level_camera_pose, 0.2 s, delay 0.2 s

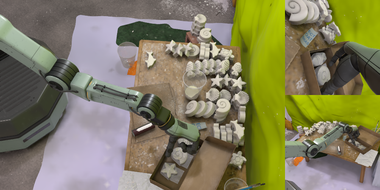R 166 1407 612, 8 89 -45, 100 -6 4, 51, tips 20 -13 147, 27 73 150, 7 42 92, -12 39 81. Camera 1452, 0 85 52, 100 0 0
R542852403508589455600494504051t500500500i500500500m500500500r500500500

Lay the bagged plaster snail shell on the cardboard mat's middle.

R542856403508589455600493504051
